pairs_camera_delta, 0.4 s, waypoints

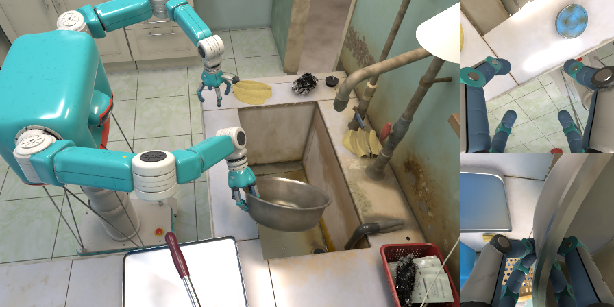R 56 160 1053, 25 93 25, 80 -6 -59, 1, tips 0 -7 120, 7 0 120, 0 7 120, -9 0 120. L -59 -216 1319, 2 60 80, 37 74 -57, 80, tips 0 46 123, 46 0 123, 0 -47 123, -46 0 123. Camera 1083, -1 -61 -79

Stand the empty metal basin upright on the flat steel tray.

R: position x=-59 y=+15 z=+2 rotation rx=+22.2 ry=+14.6 rz=+9.6 grip=-1 thumb thumb_x=+0 thumb_y=+23 thumb_z=-20 index index_x=-32 index_y=+0 index_z=-33 middle middle_x=+0 middle_y=-31 middle_z=-33 ring ring_x=+33 ring_y=+0 ring_z=-33 | L: position x=+0 y=+0 z=+0 grip=+1 thumb thumb_x=+0 thumb_y=+0 thumb_z=+0 index index_x=+0 index_y=+0 index_z=+0 middle middle_x=+0 middle_y=+0 middle_z=+0 ring ring_x=+0 ring_y=+0 ring_z=+0
